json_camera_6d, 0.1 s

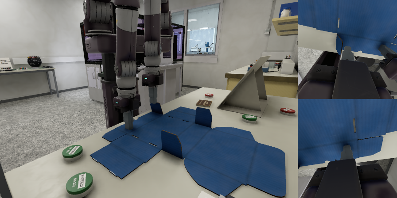R -78 105 601, 2 96 28, -64 22 -73, 0. L 19 7 698, 2 96 28, -64 23 -73, 0. Base. Camera 283, -2 -96 -28
{"right": {"position": [-0.078, 0.105, 0.601], "rotation": [0.765, 0.166, -0.622, -0.643, 0.223, -0.733], "gripper": 0.000}, "left": {"position": [0.019, 0.007, 0.698], "rotation": [0.766, 0.168, -0.620, -0.642, 0.227, -0.732], "gripper": 0.000}, "base": [0.000, 0.000, 0.000]}

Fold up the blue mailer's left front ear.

{"right": {"position": [-0.081, 0.091, 0.594], "rotation": [0.766, 0.165, -0.622, -0.643, 0.225, -0.732], "gripper": 0.000}, "left": {"position": [0.020, -0.004, 0.694], "rotation": [0.766, 0.174, -0.618, -0.642, 0.230, -0.731], "gripper": 0.000}, "base": [0.000, 0.000, 0.000]}
